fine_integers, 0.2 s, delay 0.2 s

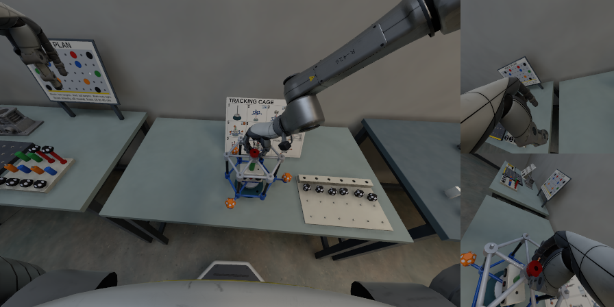R 524 -77 1029, 0 0 -100, 56 83 0, 30, tips 15 28 134, 26 74 135, 7 73 135, -11 43 71. L 503 418 1312, 0 0 -100, -87 -49 0, 35, tips 13 -16 134, 16 -87 136, 7 -47 80, -11 -43 71. Base. Camera 132 4 1486, 64 2 -77, 3 -100 0
52385,-7661,102943,9281,30000,69,2953,1491,2804,13361,2575,7425,13527,682,7329,13532,-1070,4321,7081,50287,41837,131167,-27130,15817,-17,3483,1287,-1561,13368,1579,-8655,13552,685,-4672,7984,-1106,-4337,7102,0,0,0

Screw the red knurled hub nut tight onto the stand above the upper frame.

52327,-7518,102859,11922,29055,25,1270,1604,4327,12991,2495,6568,13344,615,6436,13254,-1069,4324,6559,50287,41849,131166,-27130,15817,-16,3494,1299,-1532,13371,1628,-8705,13552,687,-4679,7967,-1106,-4357,7068,-5,16,0
